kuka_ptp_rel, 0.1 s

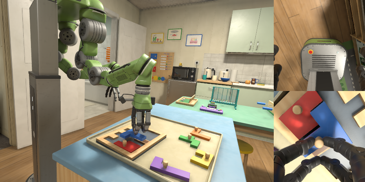R joints 85 -23 75 57 126 140 -24, 112 -588 76, 0 0 -100, 43 90 0, 9, tips 18 -13 146, 18 12 146, -18 7 146, -18 -4 146. L joints -26 -32 68 74 126 141 -119, 384 51 47, 0 0 -100, 0 -100 0, 126, tips 18 74 147, 18 -74 147, -18 -74 147, -18 74 147. Torso joints 665. Base. Camera -288 -1004 331, 65 74 -17, 75 -65 7

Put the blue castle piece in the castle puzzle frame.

R: PTP_REL {A1 0.05, A2 0.10, A3 -0.69, A4 0.26, A5 0.47, A6 -0.64, A7 0.41}
R: GRIP(0.0)
